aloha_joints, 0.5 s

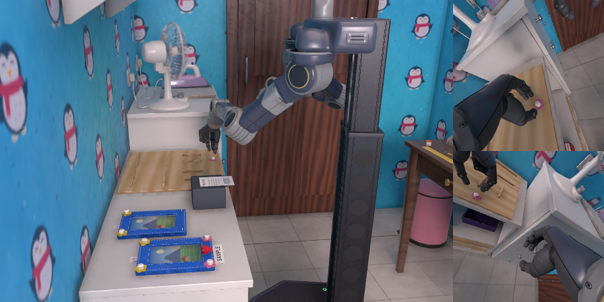R joints -48 -53 85 99 72 -59 -33, 282 -520 94, 0 0 -100, 100 -9 0, 31, tips 15 24 124, 24 70 126, 6 69 125, -10 40 66, -21 39 60. L joints -36 53 -49 44 31 -50 11, 422 -304 60, 0 1 -100, -50 87 1, 27, tips 15 -26 124, 24 -68 126, 7 -68 126, -10 -40 66, -21 -39 59. Torso joints 621. Base. Camera 186 1383 640, 10 -94 -33, -99 -10 0
[-0.632, 0.929, -0.856, 0.775, 0.536, -0.880, 0.185, 0.28, 0.015, -0.026, 0.124, 0.024, -0.068, 0.126, 0.007, -0.068, 0.126, -0.010, -0.040, 0.066, -0.021, -0.039, 0.059, -0.836, -0.926, 1.489, 1.719, 1.253, -1.026, -0.568, 0.32, 0.015, 0.024, 0.124, 0.024, 0.070, 0.126, 0.006, 0.069, 0.125, -0.010, 0.040, 0.066, -0.021, 0.039, 0.060, 0.621, 0.000, 0.000, 0.000]

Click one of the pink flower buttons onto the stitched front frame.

[-0.666, 0.930, -0.849, 0.707, 0.542, -0.819, 0.175, 0.28, 0.015, -0.026, 0.124, 0.024, -0.068, 0.126, 0.007, -0.068, 0.126, -0.010, -0.040, 0.066, -0.021, -0.039, 0.059, -0.836, -0.926, 1.489, 1.719, 1.254, -1.026, -0.568, 0.32, 0.015, 0.024, 0.124, 0.024, 0.070, 0.126, 0.006, 0.070, 0.125, -0.011, 0.040, 0.066, -0.021, 0.039, 0.060, 0.621, 0.000, 0.000, 0.000]
